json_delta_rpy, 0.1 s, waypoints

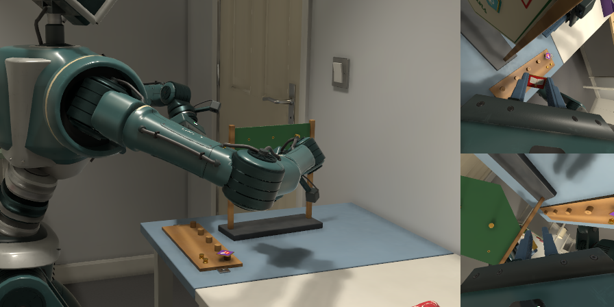R 433 -93 140, -13 85 -52, -58 -49 -66, 21. L 367 39 173, 1 -69 -73, -74 -49 46, 35. Base. Camera -292 -1390 522, 45 87 -20, 89 -46 1

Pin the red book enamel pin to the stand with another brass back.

{"right": {"position": {"x": -65.7, "y": -17.7, "z": -32.9}, "rotation": {"roll": -23.9, "pitch": -6.7, "yaw": 11.1}}, "left": {"position": {"x": 43.3, "y": 57.0, "z": 36.4}, "rotation": {"roll": -20.2, "pitch": -14.6, "yaw": -6.6}, "grip": 0.00}, "base": {"forward": -0.1, "left": 0.0, "turn_left": 0.0}}
